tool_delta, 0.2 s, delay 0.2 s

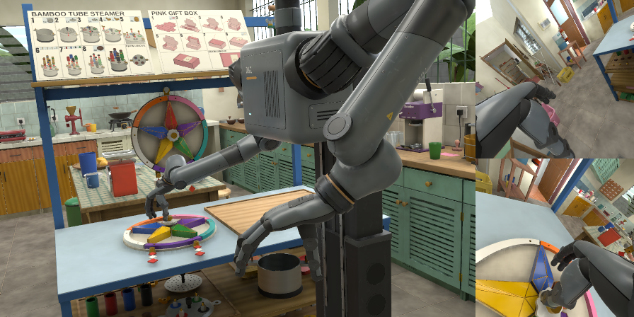R -335 487 1590, 0 100 0, -81 0 59, 52, tips 18 11 124, 27 80 124, 6 80 124, -13 40 67. L 46 298 657, -20 98 2, 97 20 -9, 96, tips 17 13 122, 29 -106 123, 6 -107 125, -18 -107 121. Base. Camera 1381, -1 18 98, 100 7 0

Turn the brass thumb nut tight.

R483516500500500500496t499504500i500501500m500500500r500500500 L501500500 B500500500
